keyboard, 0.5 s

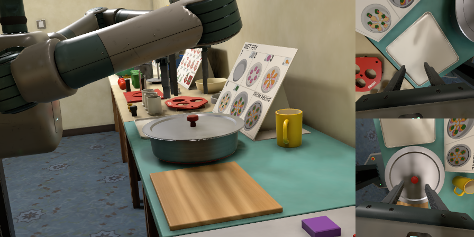R 21 212 1187, 0 100 0, 100 0 -6, 72. L -47 278 1527, 0 100 0, -33 0 -95, 64. Base. Camera 391, -2 24 97, 100 7 0

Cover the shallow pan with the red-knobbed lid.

R> r4
